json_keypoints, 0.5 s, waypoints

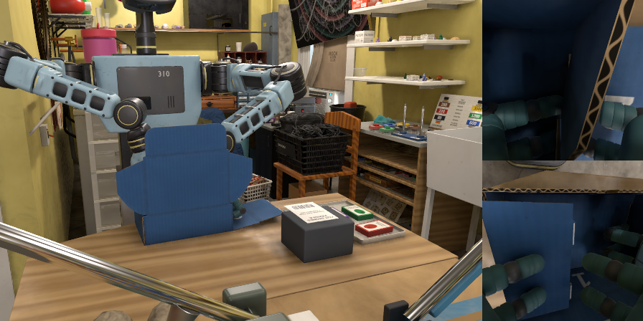R 436 -38 960, 7 27 -96, -4 96 27, 32, tips 19 -23 108, 19 25 110, -19 25 109, -19 -24 109. L 437 105 871, 0 2 -100, -3 100 2, 0, tips 18 7 105, 19 -5 105, -19 -5 105, -19 7 105. Base. Camera 1385 -194 1290, -91 34 -24, 35 94 -1
{"right": {"points": [427.7, -70.6, 1075.2, 436.5, -62.5, 953.1, 434.6, -13.0, 967.1], "thumb": [18.6, -23.1, 108.5], "index": [18.6, 24.6, 109.7], "middle": [-18.6, 24.8, 109.4], "ring": [-18.6, -23.8, 109.4]}, "left": {"points": [436.7, 103.3, 991.1, 437.0, 115.3, 871.3, 437.6, 95.3, 871.0], "thumb": [18.5, 6.8, 105.2], "index": [18.6, -5.0, 105.1], "middle": [-18.6, -5.4, 105.3], "ring": [-18.6, 6.5, 105.4]}, "base": [0.0, 0.0, 0.000]}

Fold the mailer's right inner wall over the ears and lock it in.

{"right": {"points": [428.1, -75.0, 1069.7, 436.4, -51.6, 951.9, 435.7, -32.4, 957.3], "thumb": [18.6, -1.3, 95.6], "index": [18.6, -2.8, 91.4], "middle": [-18.6, -2.7, 91.1], "ring": [-18.6, 3.1, 91.0]}, "left": {"points": [434.2, 103.5, 980.2, 434.1, 115.8, 860.4, 434.7, 95.8, 860.0], "thumb": [18.7, -5.4, 95.7], "index": [18.6, 12.7, 88.5], "middle": [-18.6, 12.3, 88.9], "ring": [-18.6, -12.6, 87.3]}, "base": [-0.1, -0.2, 0.000]}
